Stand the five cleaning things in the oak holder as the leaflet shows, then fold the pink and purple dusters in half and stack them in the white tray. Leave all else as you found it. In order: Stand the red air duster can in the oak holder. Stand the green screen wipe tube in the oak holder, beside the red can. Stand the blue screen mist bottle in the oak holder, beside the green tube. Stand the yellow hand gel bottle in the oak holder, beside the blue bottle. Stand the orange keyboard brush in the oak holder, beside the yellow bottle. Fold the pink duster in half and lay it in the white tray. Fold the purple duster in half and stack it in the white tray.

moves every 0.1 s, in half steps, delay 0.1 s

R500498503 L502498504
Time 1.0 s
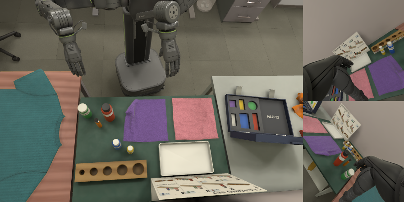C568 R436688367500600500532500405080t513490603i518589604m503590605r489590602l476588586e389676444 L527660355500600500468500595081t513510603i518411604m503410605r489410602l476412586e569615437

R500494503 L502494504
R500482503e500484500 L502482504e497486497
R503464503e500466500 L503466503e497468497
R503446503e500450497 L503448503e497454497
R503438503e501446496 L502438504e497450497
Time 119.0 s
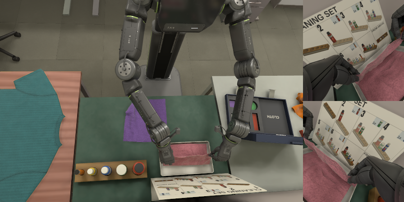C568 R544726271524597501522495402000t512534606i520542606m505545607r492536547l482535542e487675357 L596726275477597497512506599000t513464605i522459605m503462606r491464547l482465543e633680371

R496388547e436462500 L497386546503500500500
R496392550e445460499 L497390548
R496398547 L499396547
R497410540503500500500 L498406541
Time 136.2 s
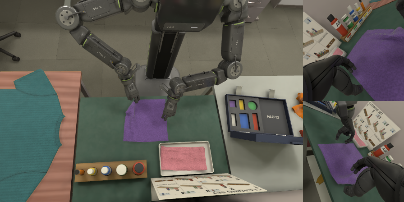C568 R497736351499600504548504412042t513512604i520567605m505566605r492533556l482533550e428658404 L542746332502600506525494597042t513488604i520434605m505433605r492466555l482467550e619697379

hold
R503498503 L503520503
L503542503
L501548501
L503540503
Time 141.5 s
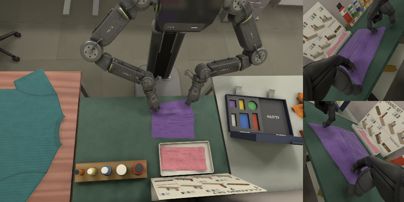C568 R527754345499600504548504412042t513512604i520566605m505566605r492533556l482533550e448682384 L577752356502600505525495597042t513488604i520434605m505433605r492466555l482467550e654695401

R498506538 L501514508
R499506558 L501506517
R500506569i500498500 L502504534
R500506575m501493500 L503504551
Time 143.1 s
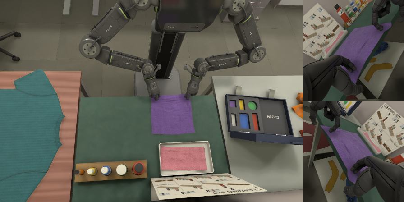C568 R527754364499600503548503412040t513512604i520566606m506563605r492533556l482533550e445684391 L578754368501600503525496597041t513488604i520435605m505434605r492466555l482467550e656696407

Rm500501500
Ri501498500m500507501
Rm500508501 Lm500501500
Rm500507500 Lm500498500
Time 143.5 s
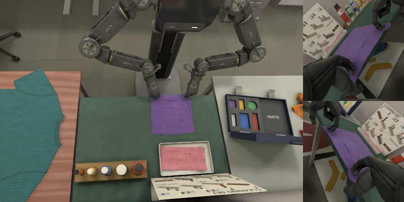C568 R527754365499600503548503412040t513512604i519568605m506561605r492533556l482533550e445684391 L578755368501600504525496597039t513488604i520433605m505441605r492466555l482467550e656696407

Ri501497500m500507500 Lm500497500
Lm500496500
Rm499505501 Lm500496500
Ri501496500 Lm500496500
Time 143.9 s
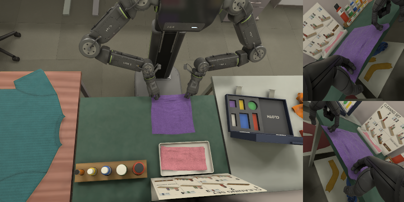C568 R527754364499600503548503412043t513512604i520568605m506566604r492533556l482533550e445684391 L578755368501600504525496597040t513488604i520433605m505438605r492466555l482467550e656696407

Lm500496500
Lm500496501
R499504513i501496500 L501504508
R498506520i501496501m500503502 L500504518500500500500
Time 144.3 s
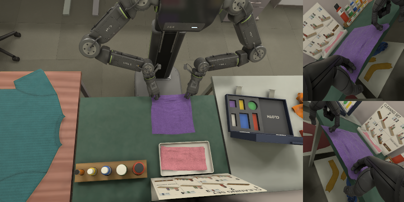C568 R527754365499600503548503412043t513512604i520568605m505567605r492533556l482533550e445684391 L578755368501600504525496597042t513488604i520433605m505434605r492466555l482467550e656696407

R500500516490500496500 L501500514489500503500
R499496504478500489500 L502494504475500507500i501502500
R499498507466500481500i499496500m501499501 L502494504462500509500
R498500514460500478500i499500499m501498500e483510546 L501498514455500511500i500501500m500501500
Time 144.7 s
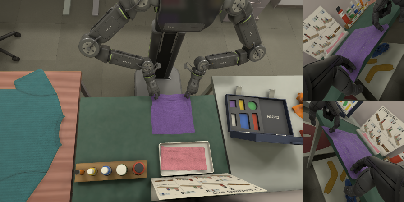C568 R526754365503600495547494412043t513512604i521564606m505570606r492533556l482533550e443686396 L578754369499600495525506597043t513488604i520433605m505432606r492466555l482467550e658697412

R498504520458500478500i499502499m501497499 L498504520454500513500m500501500
R501508517458500478500i500503500 L497510519454500513500
R504512514458500478500i500502500m500499499 L497512513454500513500m500501500e494516540
R505514510459498477500 L496516510453500511500
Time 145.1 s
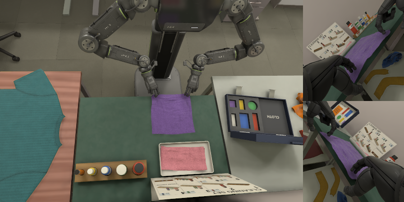C568 R527755367516594470544466417042t513512604i520566605m506567606r492533556l482533550e441689404 L577755371492594468523533591042t513488604i520434605m505433606r492466555l482467550e658700421

R506514508459498477500 L496516507453500511500
R506516505456498477500 L495516506454500513500
R507516498456500477500 L496514496454500513500
R509516490456500477500 L495514485454502513500
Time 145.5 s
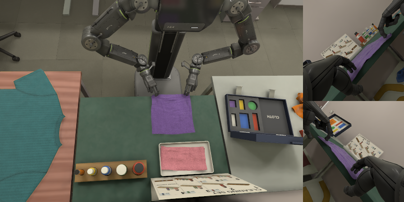C568 R528757367528581448538441429042t513512604i520566605m505567605r492533556l482533550e444695410 L577757371486581443520559578042t513488604i520434605m505433606r492466555l482467550e655704426

R510512480459500477500e541538493 L496514475453500511500
R510512474460500478500 L495512469455500511500e457530497
R507506477469500483500 L497508476466500508500e466524502
hold
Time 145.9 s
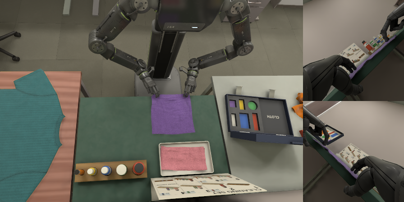C568 R530759363538561430529421447042t513512604i520566605m505567605r492533556l482533550e451702408 L576759366480561423515580559042t513488604i520434605m505433606r492466555l482467550e648709425

hold
hold
hold
R500494500t500502500i500498500m500498500 L500494500t500498500i500502500m500502500
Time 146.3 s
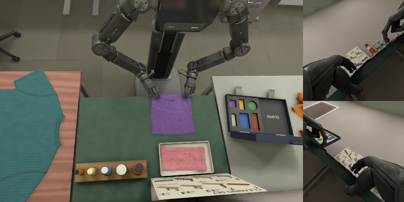C568 R530759362540556427527417450042t513512604i520566605m505567605r492533556l482533550e452702408 L575759365480557420514582555042t513488604i520434605m505433606r492466555l482467550e647709426

R499488499t500505500i500495500m500495500 L500488500t500495500i500505500m500506500
R497484500 L501484501i500505500
R497486503t500505500i500495500m500495500 L502484504t500496500i500505500m500506500
R498486506t500504500i500495500m500495500 L502486504t500496500i500505500m500506500
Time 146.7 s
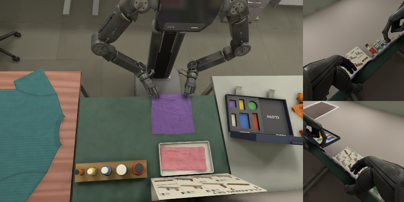C568 R530757362539557428527418450034t513516604i520562605m505563605r492533556l482533550e451701408 L575757364480557420514582555033t513484604i520439605m505439606r492466555l482467550e648709426

R499486504t500504500i500495500m500495500 L502486504t500496500i500505500m500506500
R497486503t500504500i500495500m500495500 L502486504t500496500i500505500m500506500
R497486503t500504500i500495500m500495500 L502486504t500496500i500505500m500506500
R499488501t499504500i500495500m500495500 L500488503t500496500i500505500m500506500
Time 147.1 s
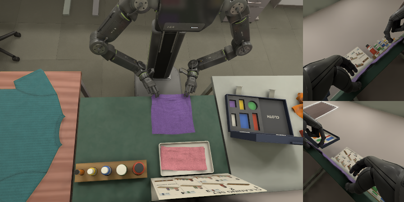C568 R529755362539557428527418450023t513520604i520556605m505556605r492533556l482533550e449700408 L576755365480557420514582555021t513479605i520445605m505446606r492466555l482467550e650708426

R499490501t499504500i500495500m500495500 L501490501t500495500i500505500m500506500
R499492499t500504500i500495500m500495500 L501492499t500495500i500505500m500506500
R499492499t500504500i500495500m500495500 L503492497t500495500i500506500m500506500
R498492496t500504500i500495500m500495500 L503492497t500499500i500506500m500506500
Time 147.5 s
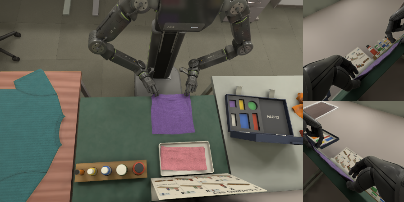C568 R529753362539557428527418450012t513525605i520550605m505550605r492533556l482533550e449699408 L576753365480557420514582555011t513475605i520451606m505453606r492466555l482467550e650707426

R500492494t500500499i500494500m500495500 L501492496i500506499m500506499
R501492493t500500499i500494500m500495500 L501492493t499498499i500506499m500506499
R501490490i500494499m500495500 L501492490i500505499
R500482484504500504500i500494499m500495500 L502482483506500500500i499504499
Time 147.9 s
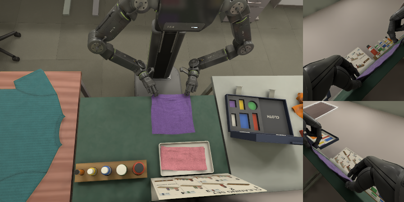C568 R529752361539557428527418450010t514521605i520543606m505544605r492533556l482533550e448698408 L576752364480557420514582555007t514479605i521458605m505461605r492466555l482467550e651707426

R500472473512500508500 L503470473513500498500t499492499i499501500
R502456459519500512500t498512498i499498499m500498498r500500499 L502456459521500495500t499485497i499500500m500502499r500500499l500500499
R504446450523500513500t498516497i499498499m499497498r500500498l500500498 L504446450525500493500t499481496i499501499m500503498r500500498l500500498
R505448459522500511500t500512497i499498499m499497498r500500497 L500448457524500494500t500488497i499503499m499504498r500500497l501500498
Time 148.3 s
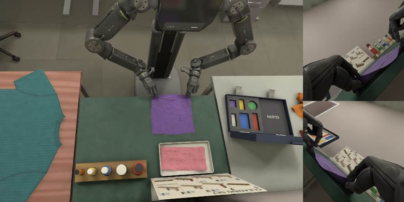C568 R529747356536564432531423444000t513525604i519536604m505539604r492533555l482533550e444693406 L576747359481564426516577562000t513472604i519460605m505463605r492466555l482467549e655703424

R504458471517498507500t500511497m499496498l501500498 L502458470518502495500t500490497m499504498l501500498
R503474484509498505500t500512497i499497499r500500498l501501498 L500474484t500490497i499504499m499505498r500500498l501499498
Rt501513497m500495498r500500498 Lt500488496i498505498m499506497r500500498l500500498
Rt501514496i498496498r500500498l500500498 Lt501487496i498506498r500500498l500500498
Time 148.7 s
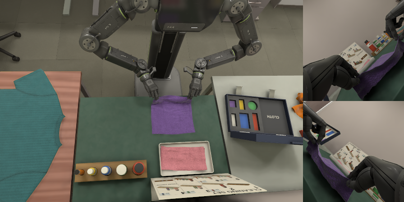C568 R530741351533572439535431437000t513526604i520537604m504539604r492533552l482534547e442689404 L577741354483572433518569570000t513470604i519461605m505463605r492466552l482467547e657701422

R499498501500500500500t501514496r500500498l500500498 Lr500500498l500500498
Rt500514495m499494497r500500498 Lr500500498
Ri498494497r500500498l500500498 Lr500499498l500499498
Rr500501498
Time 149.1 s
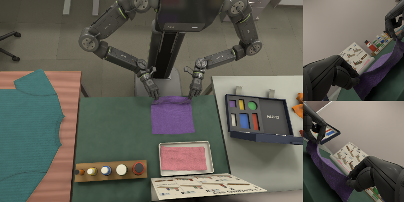C568 R529741351533572439535431437000t513527604i519538604m504538605r492533550l482534545e441689404 L577741354483572433519569570000t513470604i519461604m506463605r492467549l482467545e657701422

R501500501t501514496l500501499 Lr500499499
Rl500501499 Lr500499499l500499499
Rr499501499
hold
L500498500501500501500r499499499
R502486486507502501500r500501499 L502486486507498501500
R506466466517504502500 L508466464517498502500
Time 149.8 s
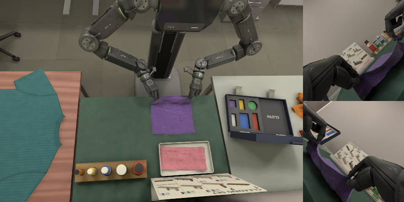C568 R530741351533572440535431436000t514528604i521538604m503538605r491535547l482535543e441689404 L577741354483573433518569570000t513470604i519461604m506463605r491464547l482465543e657701421

R509446439528508501500e496468456 L513446440527498503500e521464449
R512430423536508502500r500501500e499456438 L517430424536500505500
R516420413540510500500e504448426 L519420412540500503500
R516416410541510502500 L517416408541500505500
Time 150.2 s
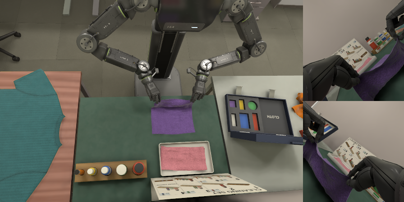C568 R531733342530581449533441426000t514528604i521538604m503538605r492536547l482535543e441685398 L579733345482581444516559579000t513470604i519461604m506463605r491464547l482465543e660696414

R516416410543510503500 L519416410541498505500
R515418411543508503500 L517418411543498506500
R515418411544508502500 L517418411544498504500
R516418410544510502500 L517416408543498506500
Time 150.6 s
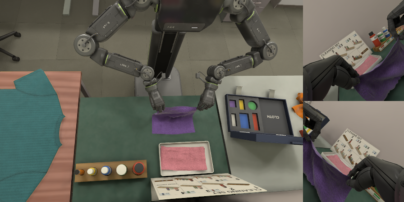C568 R533719326526591469529462412000t514528604i521538604m503538605r492536547l482535543e444675384 L582720329480592465514538592000t513470604i519461604m506463605r491464547l482465543e662684400

R517416408540510500500e546428421 L519416410539498505500
R520418411534508501500 L520418411534498504500
R519424421526506501500 L519426421526500504500e475440441
R519434434518504500500 L517434432519500503500
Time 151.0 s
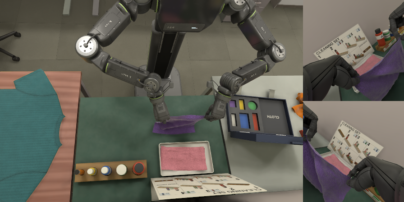C568 R537704308524597493524487404000t514528604i521538604m503538605r492536547l482535543e454660367 L586704311478597490512513598000t513470604i519461604m506463605r491464547l482465543e658669383

R516444442513504501500 L518444441511500502500
R517450445508502499500 L519448445509500502500
R518450447506502500500 L518450447
R519450445 L519452445503500500500
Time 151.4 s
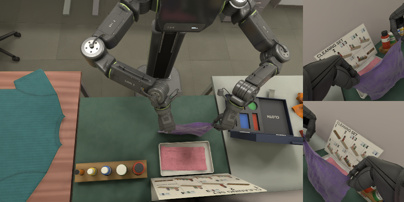C568 R540694297524597501522495403000t514528604i521538604m503538605r492536547l482535543e461655361 L589694300476597498513505599000t513470604i519461604m506463605r491464547l482465543e655663377

R518454449 L517454448
R517458454 L517456454
R512468468 L512468468
R506482484
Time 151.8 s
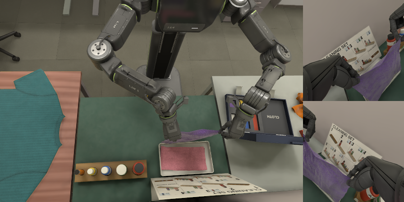C568 R543686288524597502522496402000t514528604i521538604m503538605r492536547l482535543e468651357 L592686291476597499513504599000t513470604i519461604m506463605r491464547l482465543e651659373

hold
hold
hold
hold
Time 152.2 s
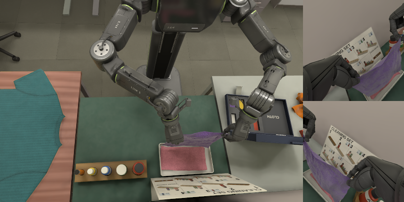C568 R544685287524597501521496402000t514528604i521538604m503538605r492536547l482535543e469651357 L593685289476597499513504599000t513470604i519461604m506463605r491464547l482465543e651659373

hold
hold
hold
hold
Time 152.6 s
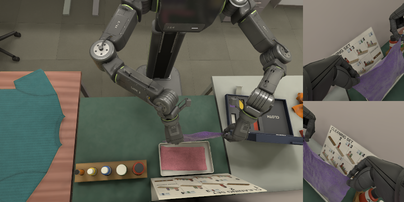C568 R544685286524597501521496402000t514528604i521538604m503538605r492536547l482535543e469651357 L593685289476597499513504599000t513470604i519461604m506463605r491464547l482465543e651659373

hold
hold
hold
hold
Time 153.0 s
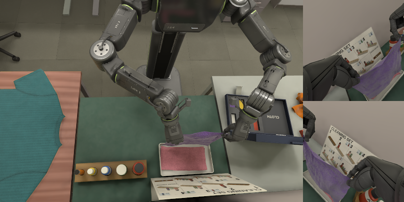C568 R544685286524597501521496402000t514528604i521538604m503538605r492536547l482535543e469651357 L593685289476597499513504599000t513470604i519461604m506463605r491464547l482465543e651659373

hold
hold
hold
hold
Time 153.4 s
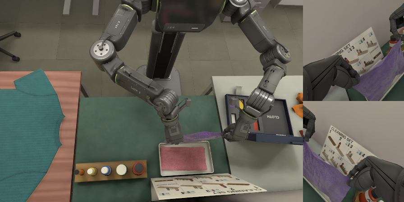C568 R544685286524597501521496402000t514528604i521538604m503538605r492536547l482535543e469651357 L593685289476597499513504599000t513470604i519461604m506463605r491464547l482465543e651659373

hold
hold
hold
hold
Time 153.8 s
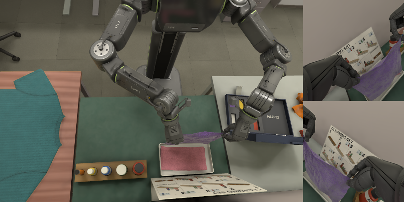C568 R544685286524597501521496402000t514528604i521538604m503538605r492536547l482535543e469651357 L593685289476597499513504599000t513470604i519461604m506463605r491464547l482465543e651659373

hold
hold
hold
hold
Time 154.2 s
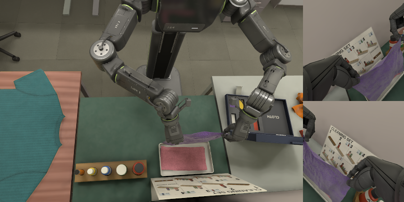C568 R544685286524597501521496402000t514528604i521538604m503538605r492536547l482535543e469651357 L593685289476597499513504599000t513470604i519461604m506463605r491464547l482465543e651659373

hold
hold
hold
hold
